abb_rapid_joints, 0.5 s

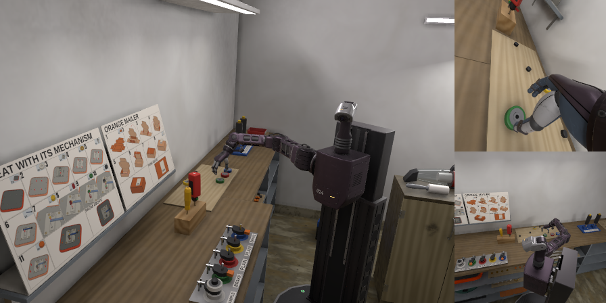R joints 98 122 -97 66 118 -66 -58, 156 -667 80, 1 0 -100, 100 -7 1, 60, tips 13 3 105, 20 76 105, 5 76 105, -8 34 55, -18 33 50. Torso joints 562. Base. Camera 1326 761 817, -61 -72 -32, -77 64 4
MoveAbsJ [97.8,121.9,-97.1,66.3,117.5,-65.8,-58.3], vmax, fine, tool0;
g_MoveTo 60.4;
Set_thumb [12.8,2.7,104.7];
Set_index [19.6,75.9,105.5];
Set_middle [5.4,75.6,105.3];
Set_ring [-8.1,34.0,55.2];
Set_little [-17.6,32.5,49.7];
Set_torso [562.4];
Set_base [0.0,0.0,0.0];

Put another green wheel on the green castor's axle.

MoveAbsJ [100.2,120.3,-100.3,61.2,118.3,-65.9,-62.3], vmax, fine, tool0;
g_MoveTo 60.8;
Set_thumb [12.9,2.4,104.7];
Set_index [19.6,76.1,105.5];
Set_middle [5.7,75.8,105.2];
Set_ring [-8.1,34.0,54.8];
Set_little [-17.4,32.5,49.7];
Set_base [-0.1,-0.2,0.0];
